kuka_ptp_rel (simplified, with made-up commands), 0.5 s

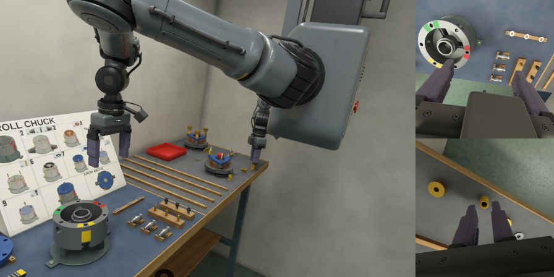R joints 89 92 -121 113 -61 -12 67, 285 -498 909, 0 0 -100, -65 76 0, 24. L joints 116 51 -124 113 -72 10 149, 447 293 1074, 0 0 -100, 0 -100 0, 94. Torso joints 591. Base. Camera -107 831 1376, 43 -86 -28, -87 -48 14

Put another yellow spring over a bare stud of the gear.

R: PTP_REL {A1 -0.65, A2 -0.49, A3 -0.46, A4 -0.53, A5 1.15, A6 -0.09, A7 -0.19}
R: GRIP(28.0)
